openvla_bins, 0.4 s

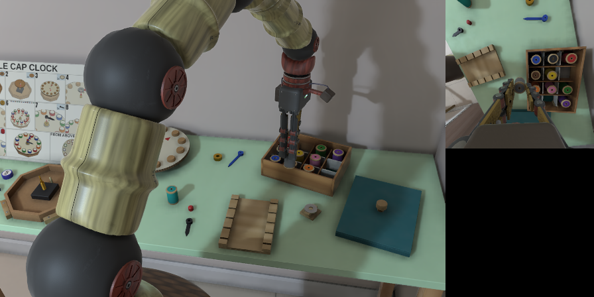R 175 -1 1153, 1 86 51, 49 -45 75, 28. Base. Camera 843, -5 -79 -61

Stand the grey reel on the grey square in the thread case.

192 127 131 116 126 132 1 128 128 128
